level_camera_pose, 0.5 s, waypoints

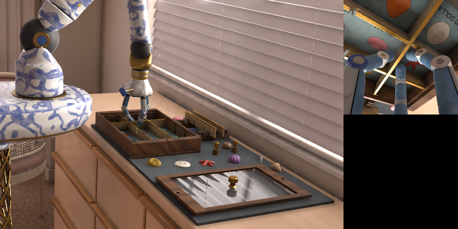R -81 560 1866, 0 100 0, -44 0 90, 21, tips 0 -19 146, 16 9 146, -16 9 146. Base. Camera 614, 2 27 96, 100 -7 0
R480640717500600500456500590021t500500500i500500500m500500500 B500500500

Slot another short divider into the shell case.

R489629718500600500479500598022i501500500m499500500
